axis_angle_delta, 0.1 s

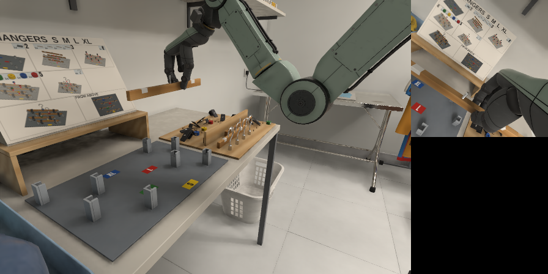R 655 -174 250, 1 0 -100, 97 -26 1, 6, tips 20 43 148, 31 68 150, 9 69 150, -14 52 67. Base. Camera 365 490 346, 27 -89 -36, -95 -30 2

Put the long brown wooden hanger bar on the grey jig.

position: 3.3 4.4 -1.8; rotation: 0.35 -0.64 -0.69 0.7; gripper: 0.0; thumb: 0.4 2.3 -0.9; index: -0.3 -1.3 -0.5; middle: -0.1 -1.1 -0.5; ring: 0.0 0.0 0.0
base: 0.0 0.0 0.0
